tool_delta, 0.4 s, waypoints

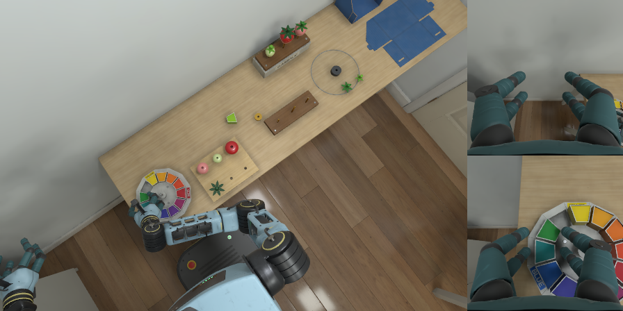R -306 1164 50, -36 80 49, 81 1 59, 47, tips 19 -32 131, 19 32 131, -19 33 131, -19 -33 131. L -563 890 -95, -47 58 67, 82 0 58, 58, tips 19 37 131, 19 -37 131, -19 -37 131, -19 37 131. Base. Camera 1213, 1 98 19, 100 -1 0

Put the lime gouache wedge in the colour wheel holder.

R525508470500500500499t500500500i500500500m500500500r500500500 L500500500500500500501t500500500i500500500m500499499r500501499 B500500500
